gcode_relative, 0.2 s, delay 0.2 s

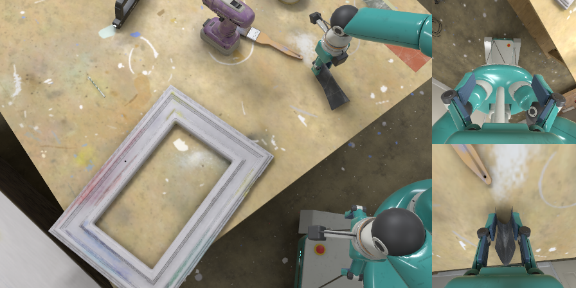R 401 -525 39, 0 0 -100, -80 -60 0, 28. L 371 -11 291, 0 0 -100, 0 -100 0, 96. Camera 632 90 1164, 3 -29 -96, -99 -15 1

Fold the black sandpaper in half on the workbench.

T1 G91 G1 X-0.1 Y-0.2 Z1.4 A0.1 B-0.5 C0.0 S7.0
